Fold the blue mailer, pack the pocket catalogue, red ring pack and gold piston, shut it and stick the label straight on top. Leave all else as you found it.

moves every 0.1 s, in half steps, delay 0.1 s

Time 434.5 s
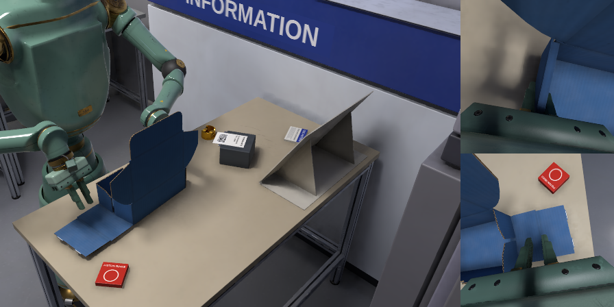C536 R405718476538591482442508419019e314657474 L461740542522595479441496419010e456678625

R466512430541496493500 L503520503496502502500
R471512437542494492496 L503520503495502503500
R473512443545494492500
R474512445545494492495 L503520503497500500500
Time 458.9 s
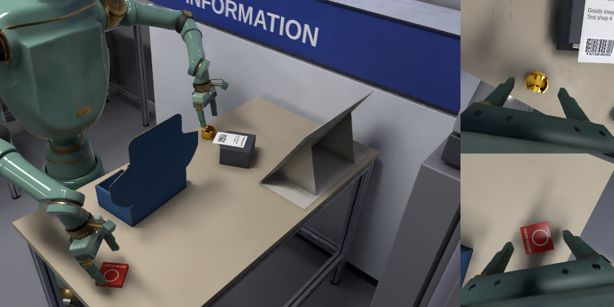C536 R432730438536593497491501400100e355660480 L490724614519598492461500408088e459653685

hold
hold
R500500500
R501500501 L496498499
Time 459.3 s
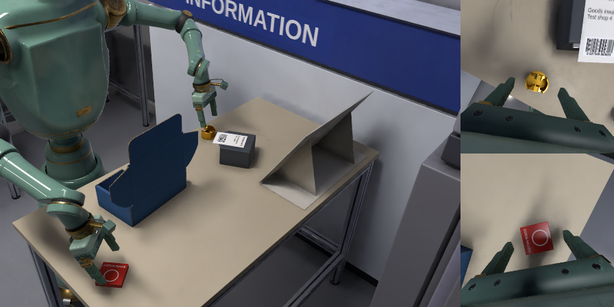C536 R432730438536593497491500400100e355660480 L490724614519598492461500408088e459653685

hold
hold
hold
R502528504
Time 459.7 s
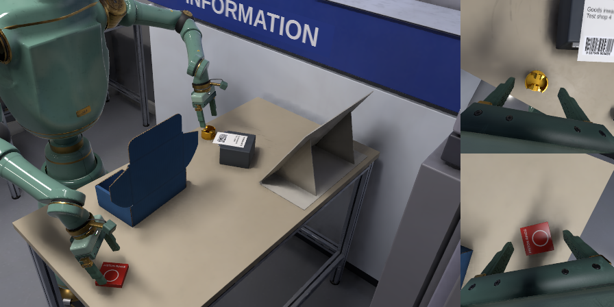C536 R433730438536593497491500400100e356660480 L490724614519598492461500408088e459653685

R505556507
R503554505
R500534503
R499516501
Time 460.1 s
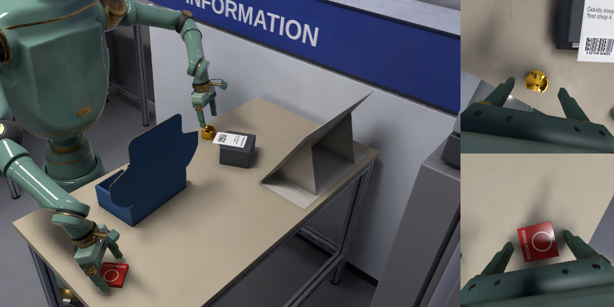C536 R433739439536593497491501400100e361663484 L490724614519598492461500408088e459653685

hold
R499500499
R500500500500500500461
hold
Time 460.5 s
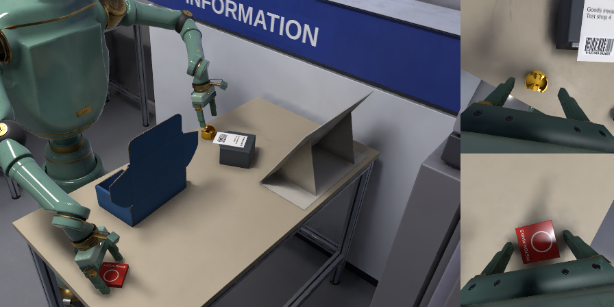C536 R433741439536593497491500400098e363664486 L490724614519598492461500408088e459653685

hold
hold
hold
hold
R500452500
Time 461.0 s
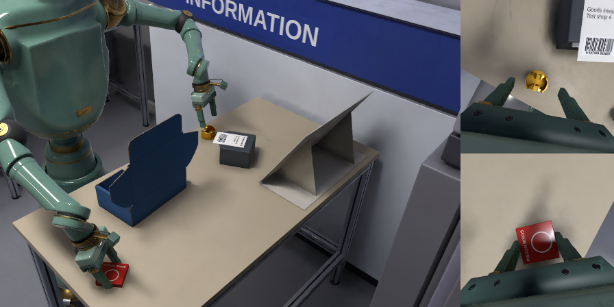C536 R433741439536593497491500400068e363664486 L490724614519598492461500408088e459653685

R496406504500500500490e430468446
R482400527500502500500
R468420554503506500500
R455442580503510500500
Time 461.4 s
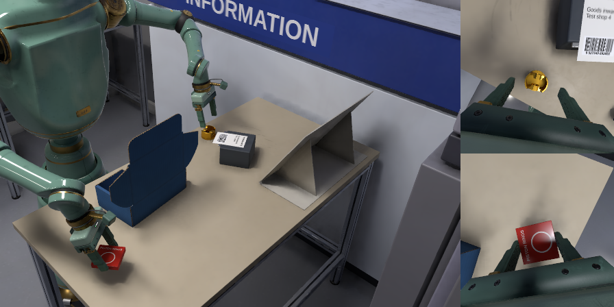C536 R430722444536593495488499401067e345658475 L490724614519598492461500408088e459653685

R445462601501512501500
R440474613501514501500
R442476617503514500500
R463478620503518500500
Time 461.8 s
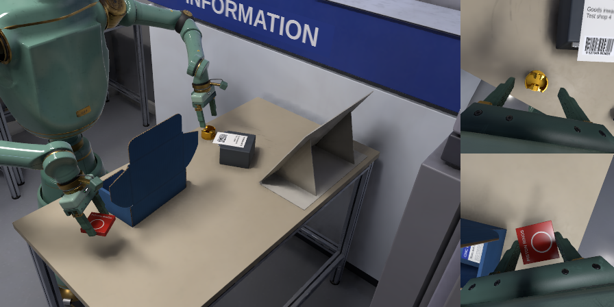C536 R419715467536593491478499402067e327654471 L490724614519598492461500408088e459653685

R490482622503524503500
R528486619503528503500
R557492610501530501500
R574496603500532500500
